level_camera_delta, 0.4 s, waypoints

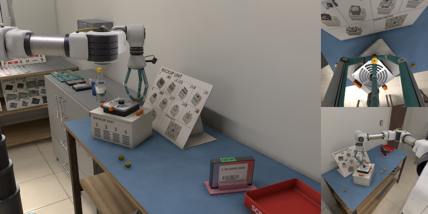R -101 464 1367, 0 100 0, -19 0 -98, 16, tips 0 -14 198, 13 7 198, -12 7 198. Base. Camera 1463, 0 35 94, 100 -1 0

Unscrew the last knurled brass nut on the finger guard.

R499499500500522500503t500498500i502501500m499501500 B500500500
